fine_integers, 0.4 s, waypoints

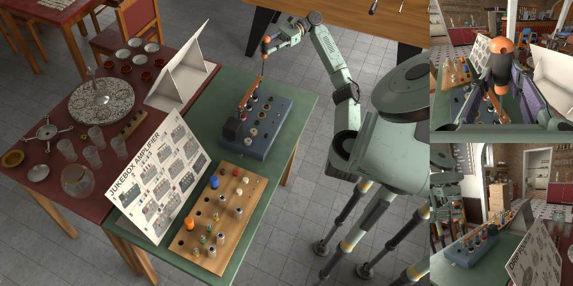R 668 -352 301, 49 86 -14, 87 -49 0, 32. Base. Camera 303 780 1189, 29 -53 -79, -89 -46 -2
66848,-35203,30124,-17048,-9951,-14851,3167,0,0,0

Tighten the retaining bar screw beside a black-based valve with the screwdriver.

67883,-35232,29824,-17048,-9947,-14854,1896,7,2,0
